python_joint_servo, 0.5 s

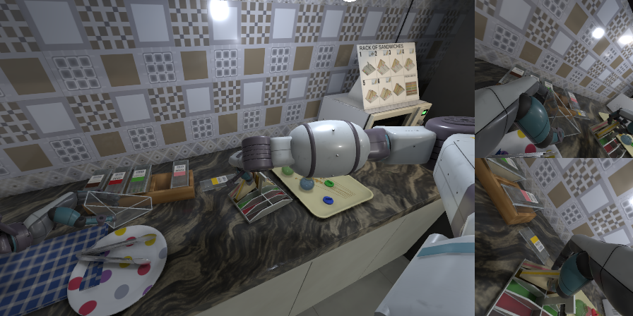R joints 93 75 -85 129 33 -80 60, 614 -389 115, 5 -35 -94, 99 -7 8, 6, tips 22 41 152, 23 79 154, 9 56 79. L joints 46 32 -21 107 79 -58 39, 694 46 152, -20 -88 -44, -98 22 2, 52, tips 22 -23 153, 30 -95 155, 6 -96 154. Torso joints 500. Base. Head -34 35. Camera 176 -49 596, 68 -46 -57, -56 -83 0
right.servo_j([1.628, 1.304, -1.485, 2.259, 0.584, -1.392, 1.044])
right.gripper.move(0.006)
right.move_thumb(0.022, 0.041, 0.152)
right.move_index(0.023, 0.079, 0.154)
right.move_middle(0.009, 0.056, 0.079)
left.servo_j([0.802, 0.553, -0.360, 1.862, 1.382, -1.012, 0.681])
left.gripper.move(0.052)
left.move_thumb(0.022, -0.023, 0.153)
left.move_index(0.030, -0.095, 0.155)
left.move_middle(0.006, -0.096, 0.154)
torso.move(0.500)
base.move(0.000, 0.000, 0.000)
head.move(-0.598, 0.607)

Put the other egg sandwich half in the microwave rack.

right.servo_j([1.601, 1.344, -1.487, 2.243, 0.601, -1.278, 1.082])
right.gripper.move(0.000)
right.move_thumb(0.022, 0.045, 0.151)
right.move_index(0.023, 0.075, 0.153)
left.servo_j([0.801, 0.554, -0.359, 1.861, 1.383, -1.011, 0.680])
left.gripper.move(0.037)
left.move_thumb(0.026, -0.061, 0.142)
left.move_index(0.029, -0.069, 0.149)
left.move_middle(0.006, -0.084, 0.151)
